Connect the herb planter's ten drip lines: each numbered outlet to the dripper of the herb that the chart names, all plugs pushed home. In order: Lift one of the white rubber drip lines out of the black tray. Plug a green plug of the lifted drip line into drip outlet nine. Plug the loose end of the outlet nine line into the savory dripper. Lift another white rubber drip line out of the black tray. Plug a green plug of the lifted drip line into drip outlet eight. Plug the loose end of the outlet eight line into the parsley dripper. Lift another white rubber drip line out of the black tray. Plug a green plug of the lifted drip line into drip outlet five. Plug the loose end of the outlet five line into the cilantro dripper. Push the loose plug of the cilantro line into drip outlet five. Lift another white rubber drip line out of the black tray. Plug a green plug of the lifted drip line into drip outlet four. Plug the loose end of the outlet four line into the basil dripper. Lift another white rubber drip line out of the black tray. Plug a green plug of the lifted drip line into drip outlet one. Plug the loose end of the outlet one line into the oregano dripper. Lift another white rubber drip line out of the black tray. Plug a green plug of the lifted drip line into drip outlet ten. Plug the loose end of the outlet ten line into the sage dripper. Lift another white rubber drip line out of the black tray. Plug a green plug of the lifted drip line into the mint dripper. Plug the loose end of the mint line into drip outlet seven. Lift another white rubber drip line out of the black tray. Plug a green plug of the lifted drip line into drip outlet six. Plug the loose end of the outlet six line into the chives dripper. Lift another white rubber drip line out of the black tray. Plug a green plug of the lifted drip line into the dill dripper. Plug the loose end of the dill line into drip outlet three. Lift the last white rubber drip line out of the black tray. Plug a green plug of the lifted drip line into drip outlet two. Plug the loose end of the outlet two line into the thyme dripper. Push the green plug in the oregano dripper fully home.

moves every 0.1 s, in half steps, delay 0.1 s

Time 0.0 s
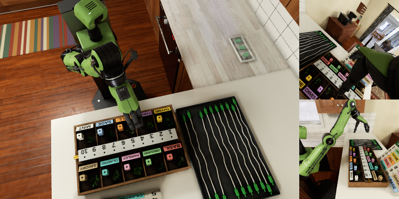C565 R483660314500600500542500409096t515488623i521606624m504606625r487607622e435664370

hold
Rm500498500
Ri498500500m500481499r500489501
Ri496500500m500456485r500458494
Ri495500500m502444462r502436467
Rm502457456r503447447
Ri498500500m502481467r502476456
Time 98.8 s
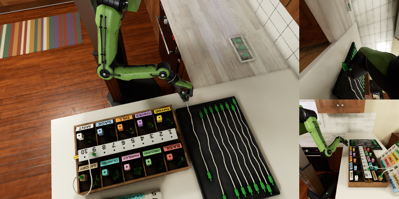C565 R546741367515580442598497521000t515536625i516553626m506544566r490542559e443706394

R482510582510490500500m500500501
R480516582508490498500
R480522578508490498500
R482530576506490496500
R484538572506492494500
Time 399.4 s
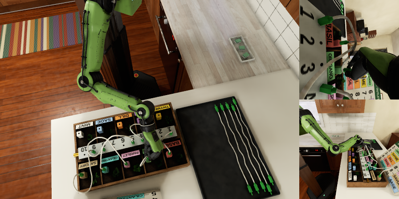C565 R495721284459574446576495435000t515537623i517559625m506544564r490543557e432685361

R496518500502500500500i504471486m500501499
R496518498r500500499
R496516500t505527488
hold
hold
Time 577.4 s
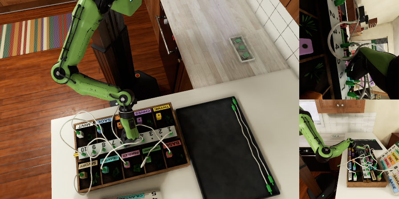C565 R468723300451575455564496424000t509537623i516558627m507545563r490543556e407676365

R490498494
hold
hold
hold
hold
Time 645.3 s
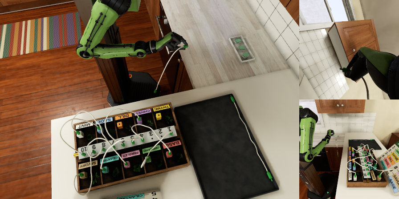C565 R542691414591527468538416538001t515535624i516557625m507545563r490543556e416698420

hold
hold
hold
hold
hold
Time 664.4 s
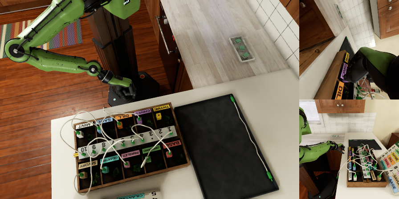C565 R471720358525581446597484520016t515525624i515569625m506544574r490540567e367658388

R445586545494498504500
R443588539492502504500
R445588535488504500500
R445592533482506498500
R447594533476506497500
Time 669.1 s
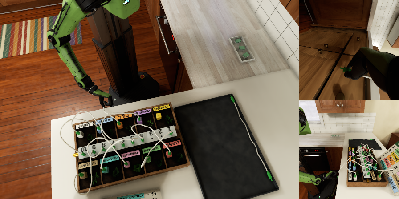C565 R430781367514554417599500517002t515534625i516559626m506544574r490540566e379691435

R502448516504488496500t501516494i503483493
R518430522504484492500t501518493i503482492m500500497r500500497
R541422525504484486500t502518494i503482493m500500497r500500497
R563424523504490482500m500500497
R574428514502494482500m500500497r500500497
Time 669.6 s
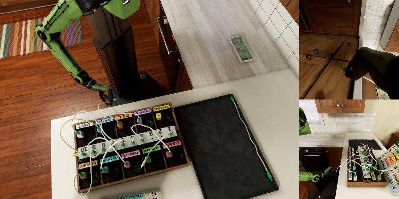C565 R439763372528555421596490527001t515535624i516558625m506544570r490540562e370681434

R580430504500496482500m500500497r500501497
R580428496498498482500
R580430490498500482500m500500497r500501497
R578430484496502484500
R574428478496500486500
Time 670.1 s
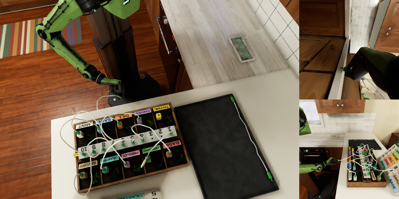C565 R460745371536548420593476528001t515535624i516558625m506544566r490541558e372683436

R571424474496500488500m500500497r500501498
R567424472498502490500
R565420471498502490500
R563418469496502488500
R561418469496504488500
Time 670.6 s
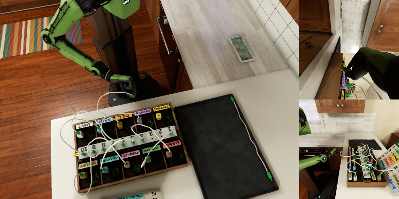C565 R478724363540542418591468528001t515536624i516558625m506544563r490542556e377689431

R559420467498508486500
R557420463498510486500
R555426451498514488500
R553438435500518492500
R546460417504522500500
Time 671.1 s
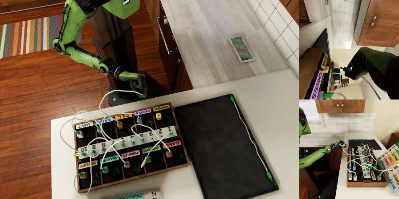C565 R492704350534537413589459518001t515536624i516558625m506544563r490542556e391701424

R540482405508524508500
R532500401512526516500
R526510399514526520500
R520516404514524522500
R514520408517524524500
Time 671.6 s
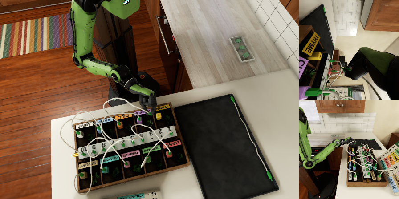C565 R498704324509549413595471493001t516536624i516558625m506544563r490542556e415708407

R508526414521522524500
R506532422520520522500
R503542438518514520500
R501548454514510514500
R499542474508504508500
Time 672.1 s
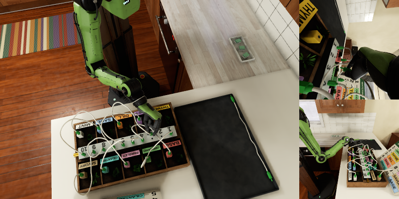C565 R499714306486562423596491475001t516536624i516558625m506544563r490542556e430707394

R500532488
R498518496502500500500
hold
hold
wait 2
R500500502
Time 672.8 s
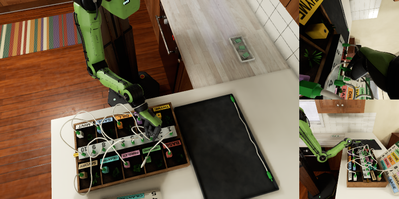C565 R499719304484563424596492474001t516536624i516558625m506544563r490542556e431707394

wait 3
R502502500
R502506500
R500508500
R500508502
R500506502
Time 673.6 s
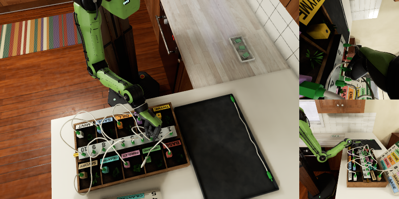C565 R499720304485563424596492474001t516536624i516558625m506544563r490542556e431707394

R502506502
R502506502
R502506502
R500504502502500502500
R500504502
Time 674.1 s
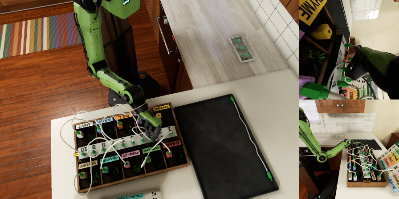C565 R499721305485564424596492474001t515536624i516558625m506544563r490542556e431707394

hold
R500504500500500500500
hold
hold
hold
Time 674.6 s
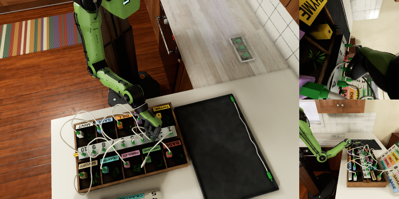C565 R499721305485564424596492474000t515536624i516558625m506544563r490542556e431707394

R500504502500500500500t502514495i503485494m500501500r500501500
R502504504t501512496i502486495
R502504506500498502500t501511497i502488496
R502504508502498506500
R504504508t502510497i502489496
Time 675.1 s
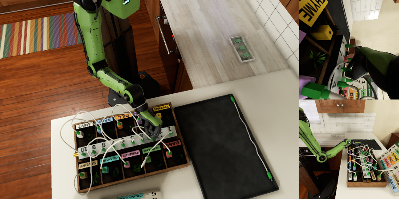C565 R499721306485563424597494475001t514536624i516559626m507545563r490543556e432707395

R506502508506502504500
R504502508512506504500t502509497
R504502504518512500500i502489497
R504502500520516494500i502490497
R502502498516512496500
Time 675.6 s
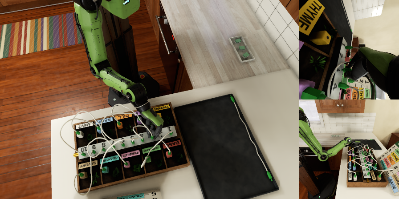C565 R500721307480571433595496468001t514535624i516558626m507545563r490543556e436707393

hold
R500502500502502500500
Ri501490497
hold
hold
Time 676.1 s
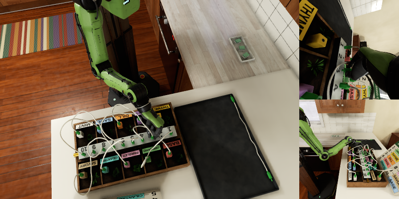C565 R500721307479573435594497466001t514535624i516559626m507545563r490543556e437707392

hold
R498506500t503516495i503483494m500499501r500499501
R496508500t504526489i505473487
R494512500t505530486i506470484
R496514498i506469484
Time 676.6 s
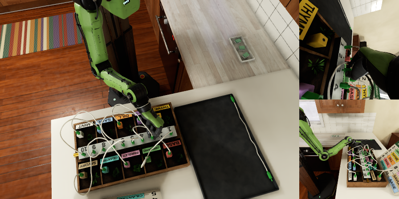C565 R500722307479573435594496466000t514537624i516558626m507544564r490542556e436707393

R496518498m500501499r500501500
R496518500r500501499
R494518500t505529487
hold
hold
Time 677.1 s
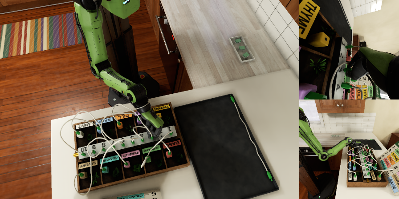C565 R500723307480573435594496466000t513537623i516558626m507545563r490543556e436707393

hold
hold
hold
hold
R496514502
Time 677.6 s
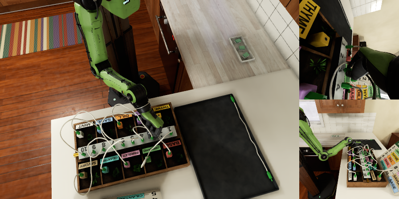C565 R500723307480573435594495466000t513537623i516558626m507545563r490543556e436707393

R496514504
R494518502
R494524500
R492528500
R492530500
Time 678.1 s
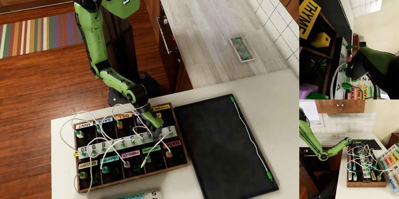C565 R500724307480573435594495466000t512538623i516559626m507545563r490543556e435707394

R492524498
R490524500
R492524500504500504500
R494522500
R498510500
R500498502
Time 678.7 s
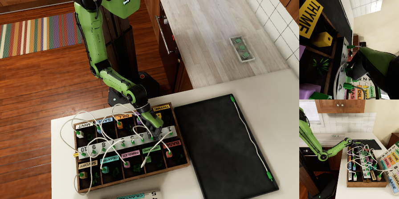C565 R500724307480573434594495466000t511538623i516559626m507545563r490543556e435707394

R500496502
hold
hold
hold
hold
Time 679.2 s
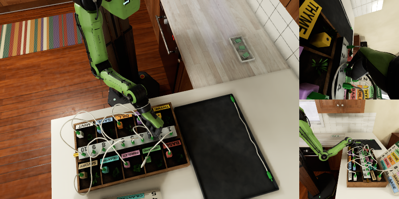C565 R500724307479574436594497466000t513538624i516559626m507545563r490543556e436707393

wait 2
Rt505526489i505471487m500499501r500499501
Rt504511496i503486494m500500503r500498504
Rt503494500i500503499m500499506r500497509
Rt502488501i499509500m500499506r500499507
Rt502487501i498510500r500499506
Ri498509500r501500505
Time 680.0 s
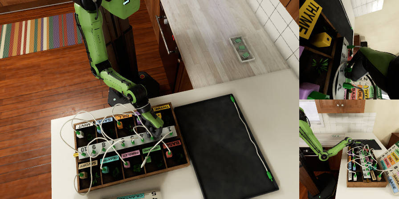C565 R499724308479574436594497466012t515528624i516566626m507544570r490541564e436707393

Rt500497500i499504499m500500502r501499503
Rr500500501
Rm500500502
Rm499500502
R502492506i500500501m499500502
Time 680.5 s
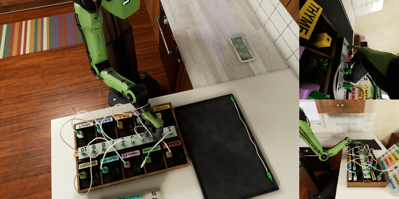C565 R499724308479574436594497466017t515525624i515570625m507544572r490540566e436707393

R506476518m500500502
R513458526502498498500
R519438528i500498500
R521426534502498498500
R519424550504496498500
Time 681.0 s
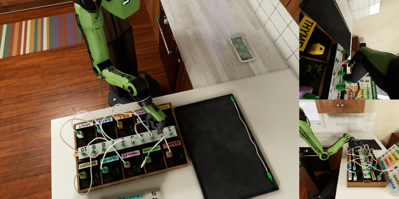C565 R503711314481575436594496467016t515525624i515569626m507543574r490540566e440707394

R519438566504492498500
R520458578506490496500
R518476576508490494500
R513484562506492494500
R509492540504494496500
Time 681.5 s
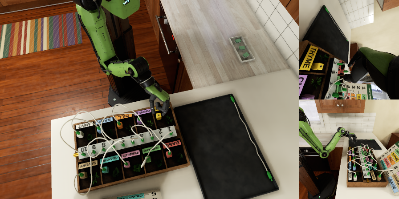C565 R508701332490578438597493475016t515525624i515569626m507544574r490540566e448709402

R504498518
hold
hold
hold
B500500506
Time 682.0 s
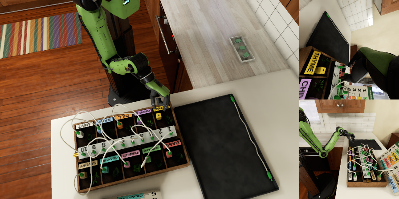C565 R509701334491579439597492476016t515525624i515569626m507544574r490540566e448710404

B500500517
B500500530
R504500500 B500500542
B500500553
B500500562
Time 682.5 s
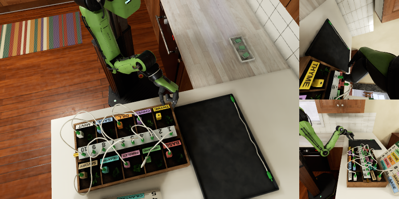C565 R525701341498579439599492488016t515525624i515569626m507544574r490540566e456710403

R500500502 B500500569
R500500502 B500500574
B500500578
B500500579
B500500579
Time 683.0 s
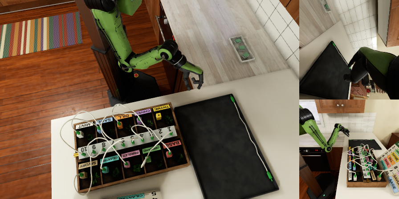C565 R556701365515579440599492515016t515525624i515569626m507544574r490540566e474710406

B500500577
B500500571
B500500565
B500500556
B500500547
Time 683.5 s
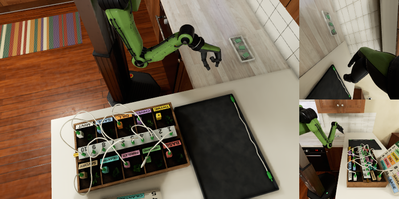C565 R579701393529579446592492539016t515525624i515569626m507544574r490540566e489710413

B500500536
B500500523
R498500498 B500500510
hold
hold
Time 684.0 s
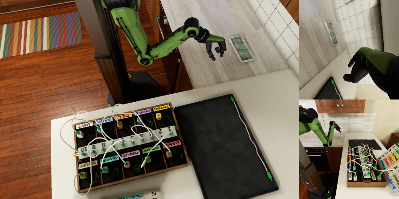C565 R584701403533579448589493546016t515525624i515569626m507544574r490540566e493710415

hold
hold
R518520484498504502500t500502500i500497500
R535542463498508504500t500505500i500494500
R549556449498510504500
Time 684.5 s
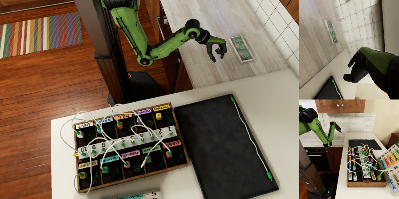C565 R587705399531579447590494543013t515527624i515566626m507544574r490540566e494709412

R553562441498510504500t500504500i500495500
R553566439498510504500i501496499
R551568441500510502500t501510498i502489497m500500498r500500498
R551570441500510500500t500502499i501497499m499500500r500500499
R549570439500510500500t500507498i500494498m500500499r500500498
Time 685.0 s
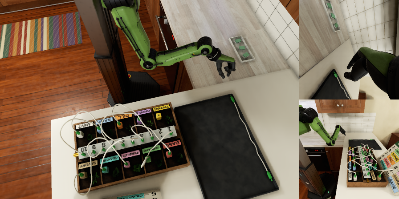C565 R601722383523579444594498534000t516535623i517556624m506544573r490540565e499706404

R551566435502512500500t499496501i499506502m500500502r500500501
R550562433502512500500m500500501
R545558435502510498500
R535554443502508498500
R521550462502506498500
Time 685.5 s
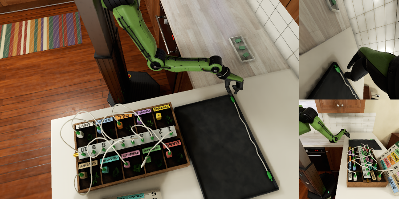C565 R612739366517580443597497525005t515532624i516561626m506544574r490540566e509699399

R512542480
R504526492
R502508498500500498500
hold
hold
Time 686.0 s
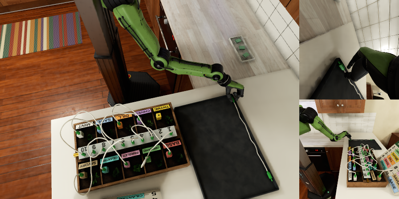C565 R613745363517581443597496524006t515532624i516561626m506544574r490540566e512697399

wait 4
R502508496502502500500
R502518492504504502500
R502520492504504502500
R498516496
R492516498
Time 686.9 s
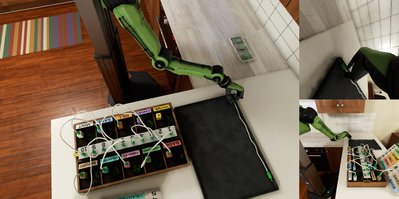C565 R614747362516582445598496521005t515532624i516560625m506544574r490540566e513696398

R488518496i499502500
R486518496i500501500
R484518494
R480518492500502504500
R476518493
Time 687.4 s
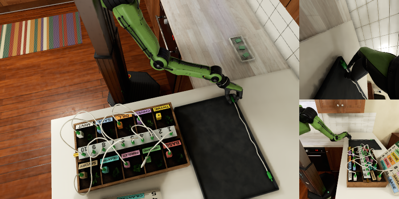C565 R612747362517581444598494521008t515531624i515566626m506544574r490540566e510698398

R476516493i501494498
R484500494
R490494498i501496499
R498490502500500502500i500497500
R504488500i500500501
